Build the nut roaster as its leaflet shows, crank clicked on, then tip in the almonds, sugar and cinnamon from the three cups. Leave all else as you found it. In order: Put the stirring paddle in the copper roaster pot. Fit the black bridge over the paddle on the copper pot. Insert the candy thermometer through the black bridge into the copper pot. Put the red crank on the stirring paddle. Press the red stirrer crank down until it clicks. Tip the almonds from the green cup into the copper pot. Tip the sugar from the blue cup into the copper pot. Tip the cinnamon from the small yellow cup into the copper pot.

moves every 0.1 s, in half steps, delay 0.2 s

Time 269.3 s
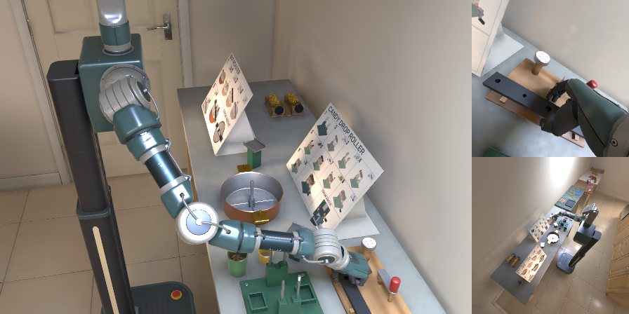C535 R577750461498599514598500520045t515518624i524578625m507579625r490540565l479539559e474683446

Rm500504501
hold
hold
Rt501504500i500497500m500497500
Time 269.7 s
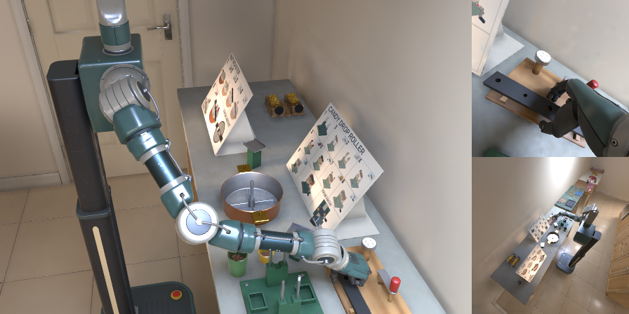C535 R577750461498599514598500520052t514513624i524580625m507581625r490540566l479539559e474683446

Rt501506500i500495500m500495500
Rm500495500
Rt500504500i500495500m500495500
Rt500503500i500495500m500495500
Rt500503500i500495500m500495500
Rt500503500i500495500m500495500
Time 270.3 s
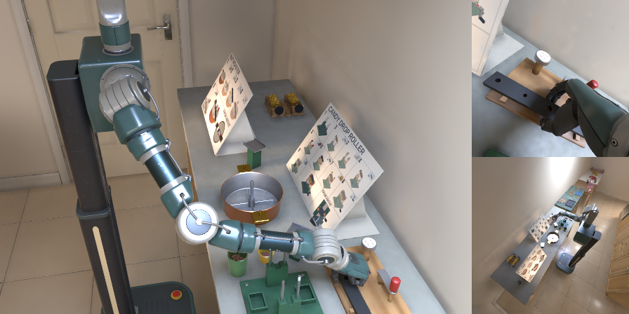C535 R577750461498599514598500520040t515519624i524574625m507575625r490540566l479539559e474683446

Rt500503500i500495500m500495500
Rt500499500i500499500m500495500
Rt500505499i500498499m500498499
Rt501517496i499493498m499494497r500500498l500500498
